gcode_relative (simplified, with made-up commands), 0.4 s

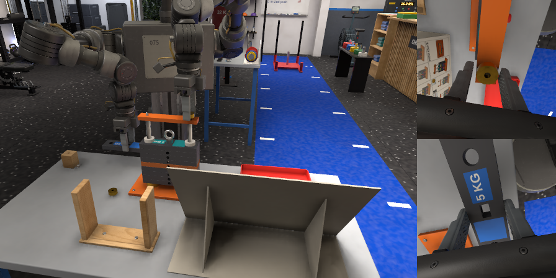R 331 -188 86, 0 0 -100, -93 36 0, 50. L 547 9 277, 0 0 -100, -89 47 0, 37. Base. Camera 1349 -108 591, -88 19 -44, 21 98 1

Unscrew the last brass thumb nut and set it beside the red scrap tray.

T1 G91 G1 X0.0 Y0.0 Z0.0 A0.0 B0.0 C0.0 S39.8
T2 G91 G1 X-0.1 Y0.1 Z-0.2 A0.1 B0.1 C24.0 S20.4
